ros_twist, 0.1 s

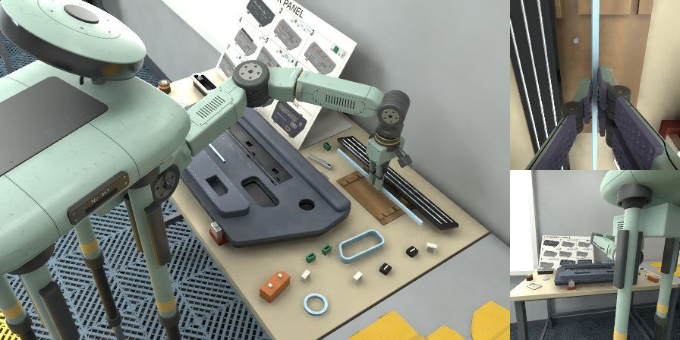R 704 -370 875, 0 0 -100, -95 32 0, 5. Base. Camera -319 -746 1903, 57 45 -69, 62 -79 0

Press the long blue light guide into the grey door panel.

twist: {linear: {x: -0.022, y: 0.088, z: 0.161}, angular: {x: 0.00, y: 0.00, z: 0.00}}
gripper: {position: 0.000}
cmd_vel: {linear: {x: 0.000, y: 0.000}, angular: {z: 0.00}}
